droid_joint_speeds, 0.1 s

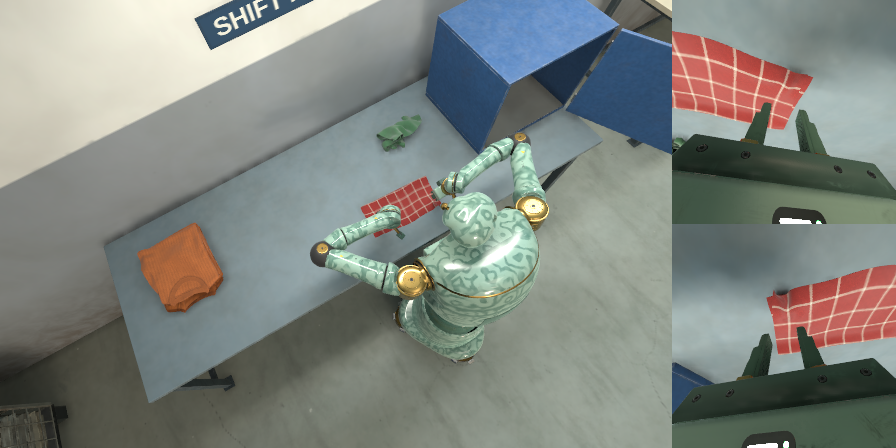R joints 94 39 -91 138 100 -112 134, 403 -122 86, 32 2 -95, -3 100 1, 36. L joints 105 46 -102 139 95 -99 125, 413 160 87, 32 -1 -95, 1 100 -1, 36. Torso joints 244. Base. Camera -107 479 1547, 39 -9 -92, -47 -87 -11

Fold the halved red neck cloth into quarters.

[-0.18, 0.19, 0.22, -0.10, -0.16, 0.23, -0.99, 0.67, 0.03, -0.19, -0.05, 0.00, -0.01, -0.08, 0.36, 0.67, 0.000, 0.000, 0.000, 0.00]
